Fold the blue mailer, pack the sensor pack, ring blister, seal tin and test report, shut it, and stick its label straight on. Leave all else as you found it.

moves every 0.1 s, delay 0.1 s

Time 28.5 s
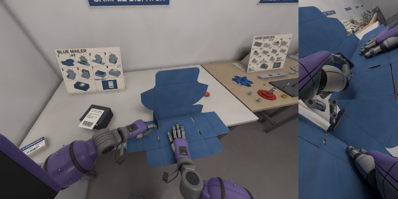C547 R534643300504591542509458590029t555604574i527643597m504653602r482645598e595590224 L496626309529593523428537442000t533422595i529391621m505460564r490463558e402591241 E512547

R499504496e502497505 L519499517
R499502496m502491509 L512496513499501501500
R499498496495500500500i501496505 L505487504497504504500i500499500
R499493495495501501500 L500476496496508506500
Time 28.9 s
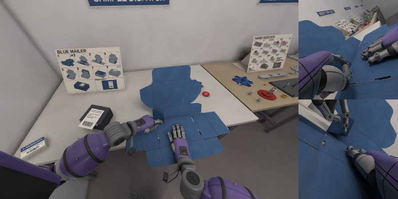C547 R534642299504591541509459591028t555604574i527642599m505652603r483644599e596589224 L503625315528593522427536442000t533422595i529392621m505460564r490463558e410597248 E512547

R500485495495501501500r501497503 L500467491494511509500i500498500
R500479495496501500500i500500499m500495504r500500499 L502462489493513511500i500498500
R500478497497502500500i499503496m499501499r499503496 L505463491493513511500i499499500
R500481497497502500500i499504495m498507494r499504495 L506469493494511509500
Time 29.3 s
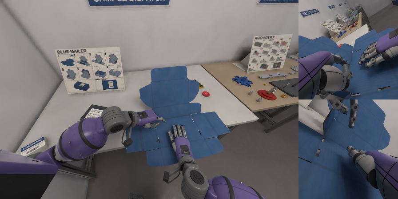C547 R534636297504593536510464593023t555604574i527639601m506645610r483641602e597588224 L503612311518598511415521452000t533422595i529389621m505460564r490463558e409592262 E512547

R500489498m499507494 L505481496496506505500i500501500
R500496499m499505495
hold
hold
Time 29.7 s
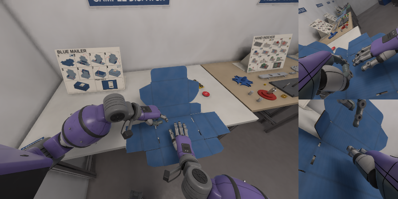C547 R534632296504594534512466593029t555604574i527643597m504653603r482644597e598588225 L504605310513599506410514458000t533422595i529390621m505460564r490463558e413590273 E512547

hold
B497497501
B493490504
B487482507
B482476509
